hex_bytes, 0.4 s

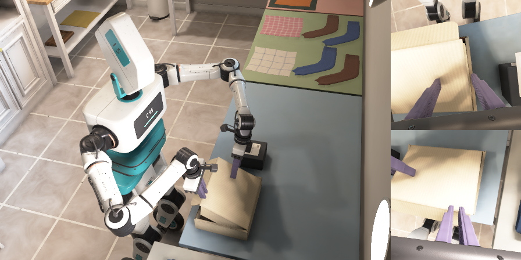R -55 1264 950, 17 97 14, -30 19 -94, 12. L 84 1322 1115, -16 98 -9, 30 14 94, 71. Base. Camera 1452, -5 69 72, 100 7 0

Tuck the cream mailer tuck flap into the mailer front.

5C964F87D71389B7EFF25800800800800800800726800800800
